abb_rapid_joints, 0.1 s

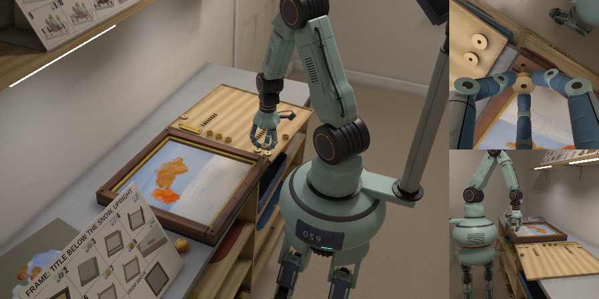R joints 125 27 135 14 22 -138, -216 -287 116, 0 0 -100, 100 0 0, 23, tips 0 -20 146, 17 9 146, -17 10 146. Torso joints 299. Base. Camera 1134 147 1110, -74 -33 -59, -41 91 1
MoveAbsJ [125.0,27.3,134.6,13.9,22.1,-137.8], vmax, fine, tool0;
g_MoveTo 22.8;
Set_thumb [0.0,-19.8,145.6];
Set_index [16.9,9.1,145.8];
Set_middle [-16.6,9.6,145.9];
Set_torso [299.1];
Set_base [0.0,0.0,0.0];

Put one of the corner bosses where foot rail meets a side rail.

MoveAbsJ [125.2,27.4,134.4,14.3,22.4,-138.3], vmax, fine, tool0;
g_MoveTo 8.3;
Set_thumb [0.0,-12.7,143.0];
Set_index [7.8,4.2,141.5];
Set_middle [-7.1,4.2,141.6];
Set_base [0.1,0.0,0.0];
